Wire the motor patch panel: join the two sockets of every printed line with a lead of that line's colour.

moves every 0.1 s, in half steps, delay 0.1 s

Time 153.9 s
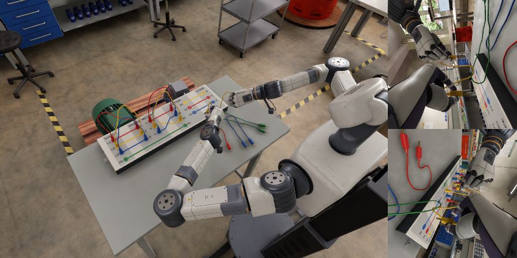C554 R550720456455561564419502441002t516535624i516558625m506545563r490543556l478542551e667680466 L522721435457548577421521443002t512466624i516443625m507454563r490457556l478458551e486697312

R435512586t500513495i502488496 L434512585
R434512585t501516494i503486495e442472502 L435512584
R436516585t501518494i503483494 L436516585
R440524580t501519493i503480492 L444524581
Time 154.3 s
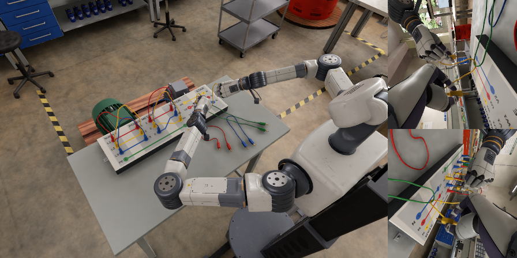C554 R536723474455562564419502441001t516535624i516558625m506545563r490543556l478542551e656676467 L508724454457548577421521443002t512466624i516443625m507454563r490457556l478458551e485693326

R449534571t502521492i503478491 L453534572
R457544560t503524490i505476489 L461544561
R465546549e441500490 L471548548
R477540532t502524490i505476489e464526491 L482540532
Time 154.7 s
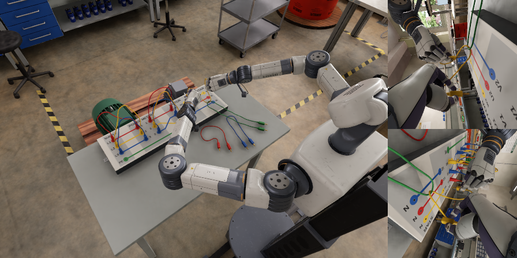C554 R524730490455562564419502441001t516536624i516558625m506545563r490543556l478542551e641671465 L497732470458548577420521443002t512466624i516443625m507454563r490457556l478458551e488690341

R489530519t502521492i504479491e484534496 L491528516
R496518509t501519493i503481492e492520497 L496514505
Rt501511496i502488496m500501499r500500499l500500499 L499504502
hold
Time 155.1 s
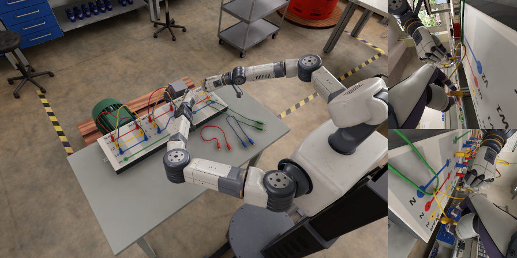C554 R521737495455562564419502441001t516536624i516558625m506545563r490543556l478542551e636676463 L494738474457548577421521443002t512466624i516443625m507454563r490457556l478458551e490692347

hold
hold
hold
Lt503488497i502511496
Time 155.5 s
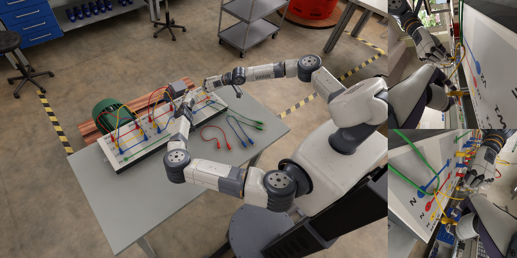C554 R521737495455562564419502441002t515535624i516558625m506546562r490543555l478542550e636676463 L495738474457548577421521443002t512466624i516443625m507454563r490457556l478458551e490693347

Lt503489497i502510496
Lt503490498i502509497
Li501509497
Lt502491498
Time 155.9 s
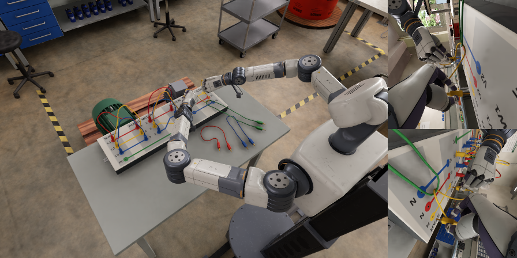C554 R521737495455562564419502441002t515535624i516558625m506546562r490543555l478542550e636676463 L495738474457548577421521443003t512466624i517443625m507454563r490457556l478458551e490693347

Li500508497l500500501
hold
Lm500501501
Lt502492498
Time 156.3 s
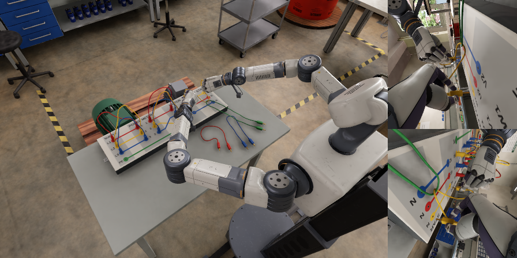C554 R521737495455562564419502441002t515535624i516558625m506546562r490543555l478542550e636676463 L495738474457548577421521443003t512466625i516443625m507455563r490457556l478458551e490693347

Lr500500501
R500502500494500501500 L501502498498500499500
R501504498492498501500 L501502498495500496500
R503508500492498501500 L501504498492500497500
R502510501492500501500 L501508498492500497500
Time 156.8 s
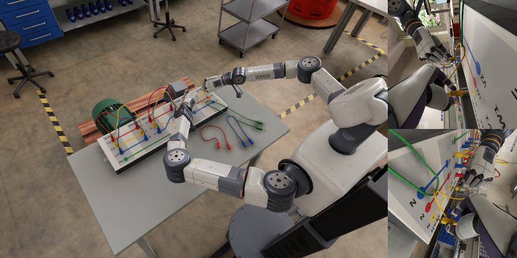C554 R521738494454563562420500441002t515535624i516558625m506546562r490543555l478542550e637679463 L495738474458550576421521443002t512466625i516443625m507455564r490457557l478458551e490691347

R502510501 L501510498
R500510500 L500510500
R498510499 L498512499
R498510499 L498508499
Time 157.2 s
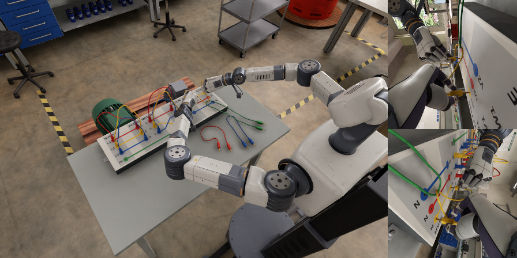C554 R521740495454565560420497441002t515535624i516558625m506546562r490543555l478542550e637683463 L495741474459553574421520442002t512466625i516443625m507455564r490457557l478458551e490689348

L500504500
hold
Rm500499501
Rt501511497
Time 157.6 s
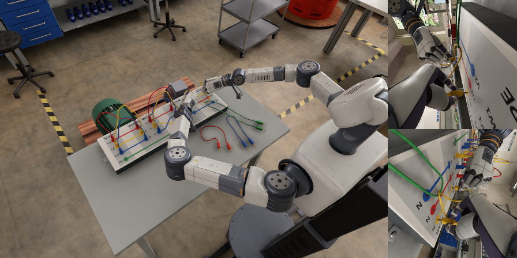C554 R521741494453565560420497441002t515535624i516558625m506546562r490543555l478542550e637684463 L495741474459553574421520442002t512466625i516443625m507455564r490457557l478458551e490690348

Rt501514496i502486495
Rt502517495i503483494 L500502500
Rt502519493i503481492 L500504500
Rt503521492i504478491
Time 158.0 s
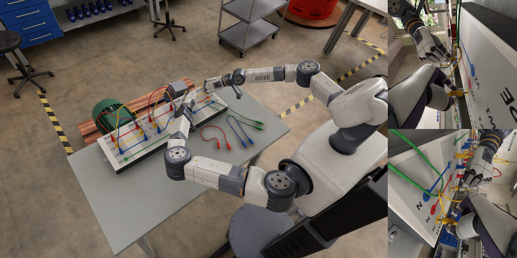C554 R521741494453565560420497441001t515536624i516558625m506545563r490543555l478542550e637684463 L495741474459553574421520442002t512466625i516443625m507455564r490457557l478458551e490690348

Rt503524490i505476489
Rt502517494i503482493
Rt502514495i503485494
Rt501511497i502488496
L499504502
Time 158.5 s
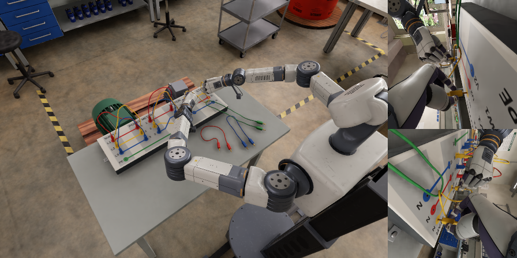C554 R521741494453565560420497441001t515536624i516558625m506545563r490543555l478542550e637684463 L495742473459553574421520442002t512466625i516443625m507455564r490457557l478458551e490690348

Rt502513496i502486495
Rt502512496i502487496 L498504503
hold
L498508503
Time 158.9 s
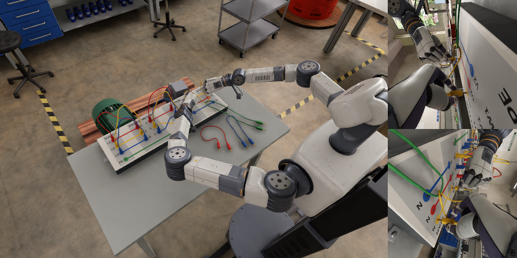C554 R521741494453565560420497441001t514535624i516559626m506545563r490543555l478542550e637684463 L495742474459553574421520442002t512466625i516443625m507455564r490457557l478458551e491691349

L497514500
L497516500
L496512499
L496508502
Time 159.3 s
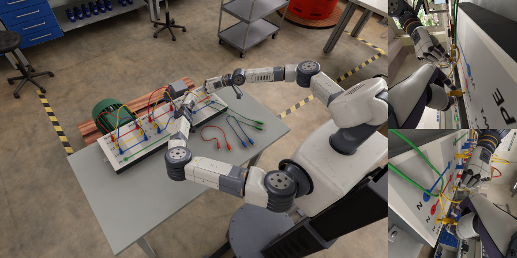C554 R521741494453565560420497441001t515535624i516559626m506545563r490543555l478542550e637684463 L495743474459553574421520442002t511466624i516443625m507455564r490457557l478458551e491692349

hold
hold
hold
R499508504t502516494i503483493r500500501l501500501 L496512499t503484494i503517494m500500502r500501501l501501501
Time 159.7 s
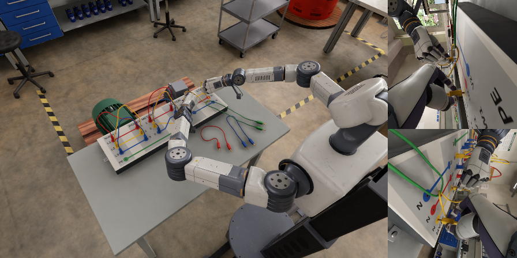C554 R521741494453565560420497441001t515535624i516559626m506545563r490543555l478542550e637684463 L495743474459552575421520442002t511466624i516442625m507455564r490457557l478458551e491692349

R501514506t502517494i503482493 L496518499t505472488i505528487
R501518506t503519493i504480492 L496522499t507464482i508536479m500500501
R501524506t503523491i504476490 L493528500t507466483i507537478m500500499r500499499l500499499
R501526506t504526489i505473488 L493534500m500500498r500499498
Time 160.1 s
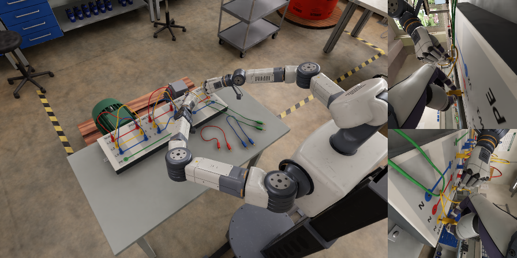C554 R521742495453565560420497441001t515536624i516558626m506545563r490543556l478542551e637686463 L495744473459552575421520442000t509463623i516442626m507456565r490458558l478459552e491693349

R503530507t503529486i503469484 L490538500t510468484
R503536510t505532484i505466482 L490542500t512467483i508536479
R502538511t507535482i508463479 L488544499
R503544512t507534482
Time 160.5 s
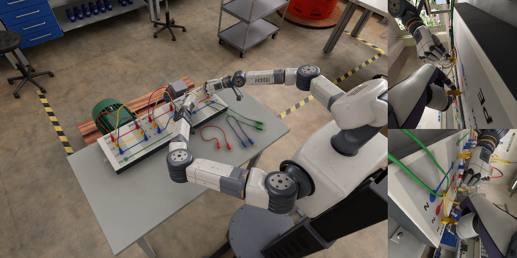C554 R521743494452564560420496440000t513537623i516559626m506545563r490543556l478542551e637689462 L495745473459551576421521443000t507461622i516442626m507455564r490457556l478458551e492695349

R503546512t507535482 L489542502
R502542511
R502544511
hold
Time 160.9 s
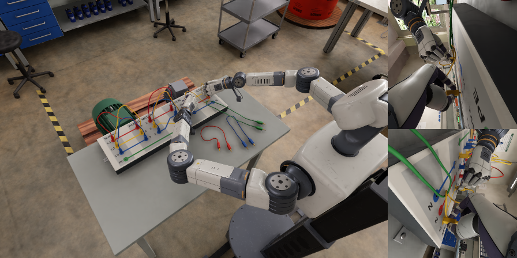C554 R522745495452563560420495440000t512538623i516559626m506545563r490543556l478542551e637691462 L495746473459551576421522443000t505460621i516441626m507455563r490457556l478458551e492696349

hold
R501530508t507532484i507465481r500501499 L492528501t513472487i507535482m500499499
R501518506t507527488i506469485e499482504 L494516501t513477491i506530486
R500506503t506523491i505473488e498474506 L496506502t512480493i505527488
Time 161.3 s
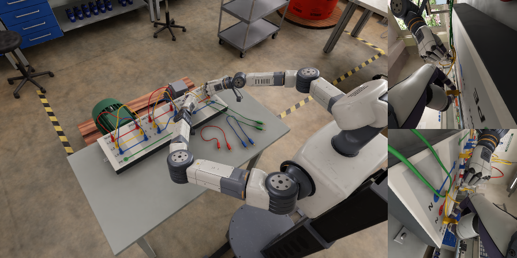C554 R522745495452564560420495441000t511538623i516559626m506545563r490543556l478542551e638691462 L495746473459551576421522443000t505460622i516441626m507455563r490457556l478458551e492695349

R502498501t505521492i504476490e502474504 L500498500t511483494i505524490
R502498501t504519493i504478491e498484503 L500498500t509484495i504521492
Rt503518494i502479492 Lt508485495i503519493
Rt502517494i500480492 L498500499t507485495i503518493
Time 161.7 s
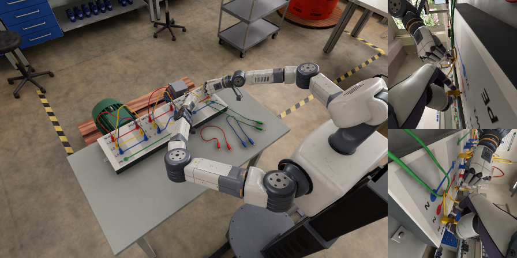C554 R521744495453565560420497441000t515537624i519559626m506545563r490543556l478542551e638686463 L495745473459553574421520442000t508463623i516442626m507454563r490457556l478458551e491693348

R503502500t502516494i501481493 Lt506486495i501517493
Lt506486496i503517494
Rt503519492i504478491 Lt506482494i503520492
R502504501t505530486i507467484m500500501r500499501 L497506500t508471487i505530485m500501501
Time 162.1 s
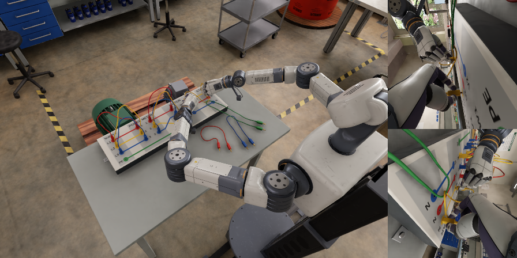C554 R522744494453565560420497440000t514537624i516559626m506545563r490543556l478542551e638686463 L495745473459553574421520442000t508463623i516442626m507455562r490457556l478458551e491693348

R502510501t506536482i508462479 L497512500t509465482i507535480
R503516502t506536481 L496516499t510465482i508537479
R504524505m500500499r500501499 L493524500
R504530505i508462478 L493530500t511467483m500499499
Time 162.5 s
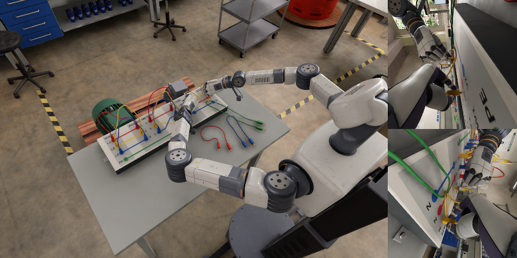C554 R522744494453565560420496440000t513538624i516559626m507545564r490543557l478542551e637687463 L495745473459552575421521442000t506461622i516442626m507456563r490457556l478458551e491694348

R505536506 L491536499
R504542508 L490542500
R506548509 L490546500t514468484
R504550508 L489548502
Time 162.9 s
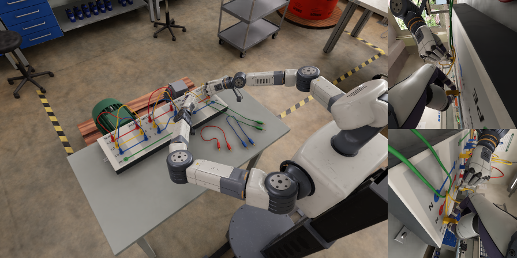C554 R522745495452563560420495441000t511539623i515560626m507545563r490543556l478542551e638690462 L495746473459551576421522443000t504460622i516441626m507455562r490457556l478458551e492696348

R503550510 L489546502
L489546502
hold
hold
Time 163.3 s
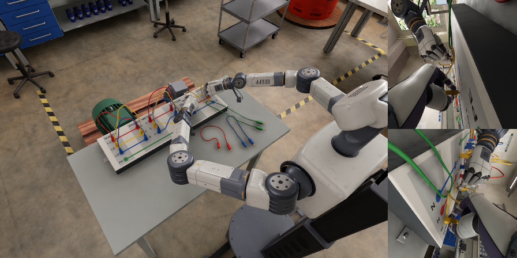C554 R522746495451563561420495441000t509540623i515561626m507545563r490543556l478542551e638692462 L495746473459550576421522443000t503459621i516441626m507455562r490457556l478458551e492697349

R503532507t510530485i508462480 L492532501t515472487i507536481
R501520506t509525489i507467485 L494518501t515477491i506531485
R500508503497500493500t508522491i505471487 L496506502t514481493i505527488
R502498501t507520492i505474489e499472504 L499498502t513483495i504525490
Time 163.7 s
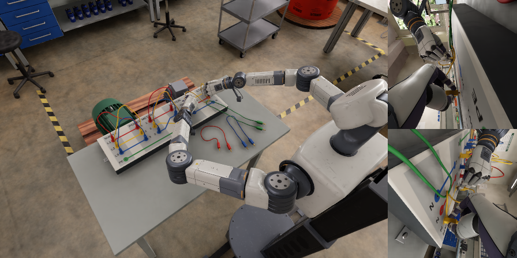C554 R522745495452564560420495441000t510539623i515560626m507545562r490543556l478542551e638690462 L495746473459551576421522443000t504460621i516441626m507455562r490457556l478458551e492696348

R502498501t506518493i504475490 L500498500t511484495i504522491
Rt505517494i503477491 Lt509485495i502520492
Rt504516495i502478492 Lt508486495i500519492
Rt503515495i501479492 L500504497t507486496i500518493
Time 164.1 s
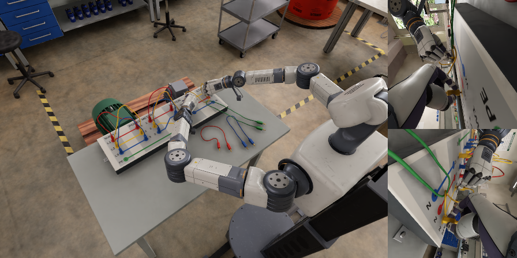C554 R522745494453565559420496441000t512538624i515560626m507545562r490543556l478542551e638686463 L495745473459553574421520442000t507462623i517442626m507455562r490457556l478458551e491693348

R502500501 Lt508486496i503517494
Ri504480493 Li502516494
R507502500t504515495 Lt507487496
R512502501 L500504500
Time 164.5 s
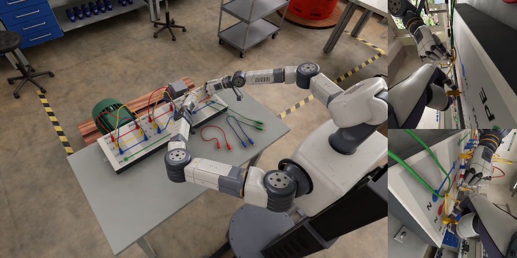C554 R522745494453565559420497441000t512538624i516560626m507545562r490543556l478542551e638686463 L495745473459553574421520442000t507462623i517441626m507455562r490457556l478458551e491693348

R516504502t504514495 L499504502
R519506501
R517512500i501478492 L497510500
R516518502 L497516500t507488497
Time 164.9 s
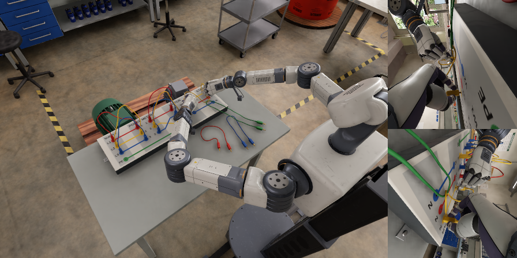C554 R523744495453565560420496441000t513540623i518563627m507545562r490543556l478542551e639686463 L494745473459553574421520442000t506462623i516441626m507455562r490457556l478458551e491693348

R515520503 L496516499
R514520505 L496518499
R512520504
hold
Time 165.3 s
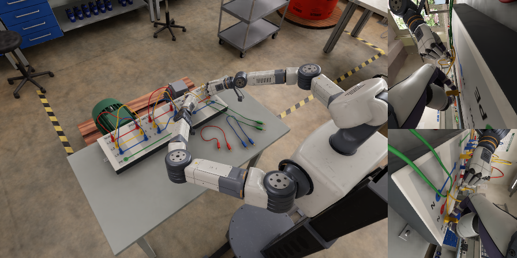C554 R523745494452564560420496441000t512542623i515565627m507545562r490543556l478542551e640688463 L494746473459552575421521442000t505462623i516441626m507455562r490457556l478458551e491694348

Lt508488496
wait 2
R509514504 L497512500
R506508502 L497506500
R504504501 L499502502
R503500500 L500498500
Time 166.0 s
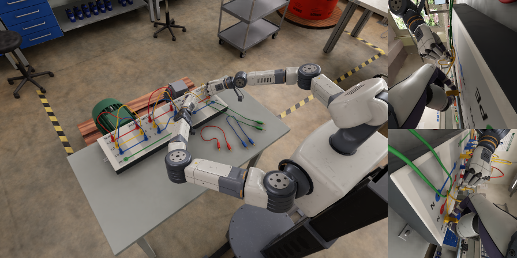C554 R523745495453565560420496441000t512542623i515565627m507545562r490543556l478542551e640687463 L495746473459552575421520442000t505462622i516441626m507455562r490457556l478458551e491694348

Lt506488497
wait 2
R504502501 Lt505487496
L499502502
hold
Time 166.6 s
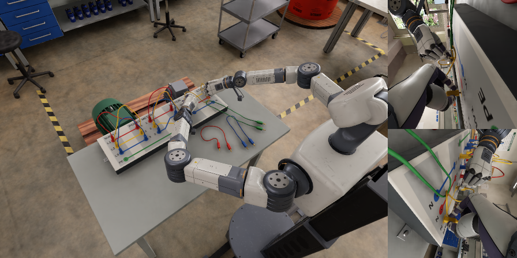C554 R523745494453565560420497441000t513541623i515564627m507545562r490543556l478542551e639686463 L495746473459553574421520442000t505462623i516441626m507455562r490457556l478458551e491693348

L499504502
L497508500
L497514500
L497514500
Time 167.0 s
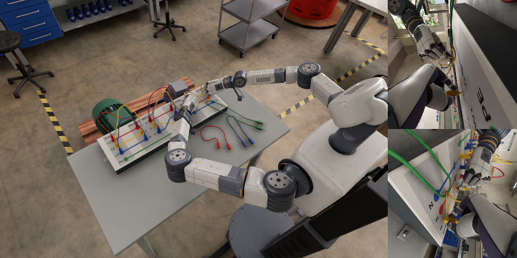C554 R523745494453565560420497441000t513541623i515564627m507545562r490543556l478542551e639686463 L495746473459552575421520442000t505462622i516441626m507455562r490457556l478458551e491694348

L496514499
L496514499
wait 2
R499502502 L497508500
R493502503 L497504500
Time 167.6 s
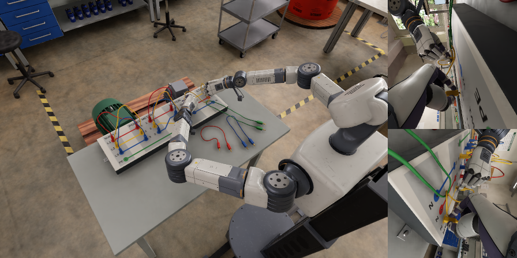C554 R523745494453565560420497441000t513541623i515564627m507545562r490543556l478542551e639686463 L495746473459552575421521442000t504462622i516441626m507455562r490457556l478458551e491694348

L499502502
R496502502 L499500502t505490497i502512496
Rt502511496i503480493 Lt501497499i500504499
R499502502t503513496i504479493 Lt500501500i500499500
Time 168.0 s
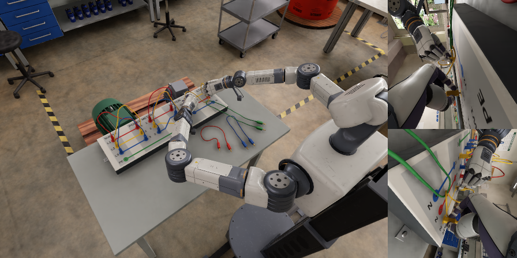C554 R522745495453565560420497441000t514539624i515562627m507544562r490543556l478542551e638687463 L495746473459553574421520442000t505462622i516441626m507455562r490457556l478458551e491694348

Lt499503500i499497500
Rt502511496i503481494 Lt500505500i499495500
Rt502513495i502480493 Lt506509501i499493499m500501505r500501502l501502502
Rt502514495 Lt508506502m500502507r500502506l501502503
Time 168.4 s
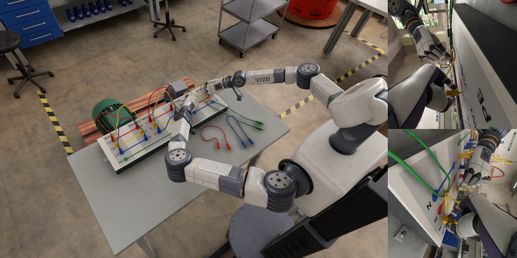C554 R522744495453565560420497441000t514538624i516561627m507544562r490543556l478542551e638687463 L495746473459553574421520442004t504465622i515438626m507455562r490457556l478458551e491694348

Ri503480493 Lt508504501i500498499m500503506r500501505l501502506
L503496502497500500500t505501501i500501500m499500505
L504484508488500503500t503500500m499500505r500500502
L503472512477502508500t502500500m499499504r500500502l500500502
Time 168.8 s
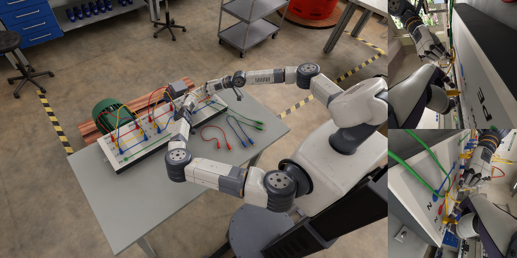C554 R522745494453565560420497441000t513538624i515561627m507544562r490543556l478542551e638687463 L495746473458553574421519442011t513472624i515434625m507457570r490458562l479461557e491693348

L502466514472502512500r500500502l500500502
L497466510472500512500r500500502
L494476505483500507500m500500501
L494492501493500503500r500501501
